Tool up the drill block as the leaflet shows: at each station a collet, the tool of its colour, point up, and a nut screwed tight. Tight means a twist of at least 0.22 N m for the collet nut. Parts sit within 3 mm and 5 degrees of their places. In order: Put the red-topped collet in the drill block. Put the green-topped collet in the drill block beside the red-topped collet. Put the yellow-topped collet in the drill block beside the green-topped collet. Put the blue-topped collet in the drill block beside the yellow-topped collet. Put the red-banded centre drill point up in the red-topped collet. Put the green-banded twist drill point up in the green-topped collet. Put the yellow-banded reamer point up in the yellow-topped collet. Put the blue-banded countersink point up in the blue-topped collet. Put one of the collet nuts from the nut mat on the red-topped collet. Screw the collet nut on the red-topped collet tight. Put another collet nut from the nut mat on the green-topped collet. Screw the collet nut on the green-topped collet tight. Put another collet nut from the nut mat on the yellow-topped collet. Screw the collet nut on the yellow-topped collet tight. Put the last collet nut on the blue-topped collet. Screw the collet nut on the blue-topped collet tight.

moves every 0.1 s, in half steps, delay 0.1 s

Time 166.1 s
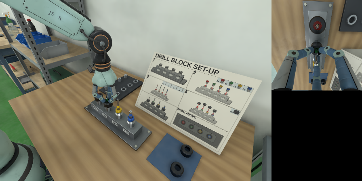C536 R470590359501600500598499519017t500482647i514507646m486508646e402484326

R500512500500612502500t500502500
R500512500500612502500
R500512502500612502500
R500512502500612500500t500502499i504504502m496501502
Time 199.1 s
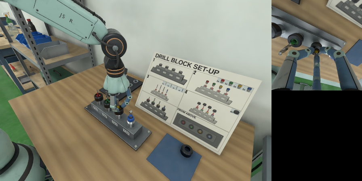C536 R483590348501600500584499446019t500483647i515509647m485509647e410486326

R500502500500390500500m500499500
R500502500500390500500m499500501
R500500500500388500500
R500500500500388500500
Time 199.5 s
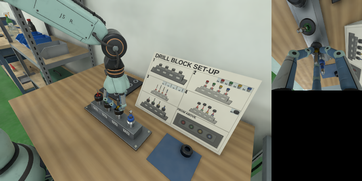C536 R483590348500600500597500525018t500483647i515509647m485508647e410486326

R500500500500388500500
R500500500502388500500
R500500500502390500500
R500500500500390500500
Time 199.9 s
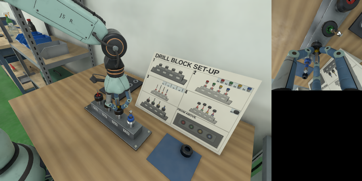C536 R483590348500600500547499589018t500483647i515509647m485509647e410486326

R500500500500390500500
R500500500500390500500
R500500500500390500500
R500500500500396500500
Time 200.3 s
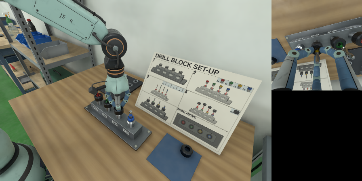C536 R483590348500600500467500594018t500483647i515509647m485509647e410486326

R500500500500436500500
R500500500500478500500
R500500500500496500500
hold
